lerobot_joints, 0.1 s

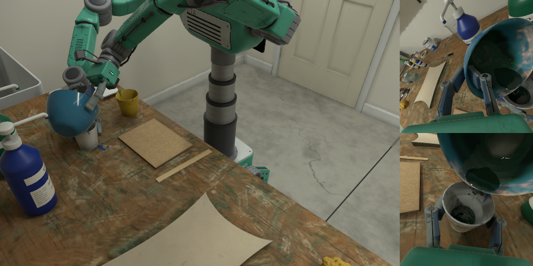R joints 88 7 62 62 15 -16 79, 660 112 45, 29 87 -40, 95 -32 0, 69. L joints 123 4 42 96 63 79 -75, 652 182 184, 74 52 -43, 38 -84 -38, 4. Torso joints 310. Base. Camera 858 952 678, -48 -62 -62, -79 61 0
{"right_j1.pos": 88.0, "right_j2.pos": 6.7, "right_j3.pos": 62.3, "right_j4.pos": 62.4, "right_j5.pos": 15.1, "right_j6.pos": -16.1, "right_j7.pos": 79.2, "right_grip.pos": 60, "left_j1.pos": 123.5, "left_j2.pos": 4.0, "left_j3.pos": 41.7, "left_j4.pos": 95.8, "left_j5.pos": 63.2, "left_j6.pos": 78.8, "left_j7.pos": -74.6, "left_grip.pos": 4, "t1.pos": 309.9, "forward.pos": 0.0, "left.pos": 0.0, "turn_left.pos": 0.0}

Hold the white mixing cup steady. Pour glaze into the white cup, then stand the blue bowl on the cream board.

{"right_j1.pos": 88.0, "right_j2.pos": 6.6, "right_j3.pos": 62.2, "right_j4.pos": 62.3, "right_j5.pos": 15.2, "right_j6.pos": -16.2, "right_j7.pos": 79.2, "right_grip.pos": 57, "left_j1.pos": 123.4, "left_j2.pos": 9.6, "left_j3.pos": 44.5, "left_j4.pos": 94.0, "left_j5.pos": 68.2, "left_j6.pos": 72.5, "left_j7.pos": -80.4, "left_grip.pos": 0, "t1.pos": 309.9, "forward.pos": 0.0, "left.pos": -0.1, "turn_left.pos": 0.0}
